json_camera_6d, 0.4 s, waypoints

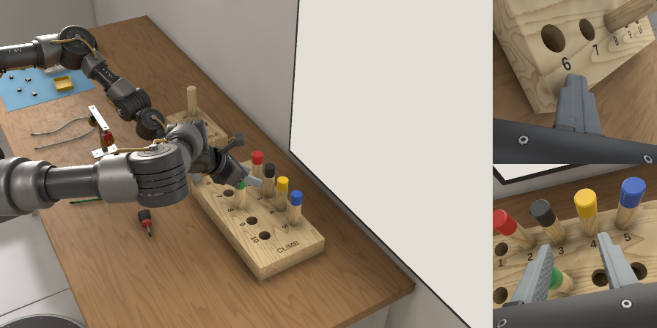R 13 31 1521, 64 27 72, 51 55 -66, 46. L -140 40 1699, 67 74 -6, -20 10 -97, 0. Base. Camera 1182, 0 -77 -64
{"right": {"position": [0.013, 0.031, 1.521], "rotation": [0.570, -0.793, -0.216, 0.511, 0.548, -0.662], "gripper": 0.046}, "left": {"position": [-0.140, 0.040, 1.699], "rotation": [0.716, -0.664, -0.215, -0.200, 0.100, -0.975], "gripper": 0.000}, "base": [0.000, 0.000, 0.000]}

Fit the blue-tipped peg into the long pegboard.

{"right": {"position": [0.077, 0.096, 1.511], "rotation": [0.572, -0.791, -0.219, 0.512, 0.553, -0.658], "gripper": 0.046}, "left": {"position": [-0.140, 0.047, 1.704], "rotation": [0.727, -0.652, -0.213, -0.192, 0.105, -0.976], "gripper": 0.000}, "base": [0.000, 0.000, 0.000]}
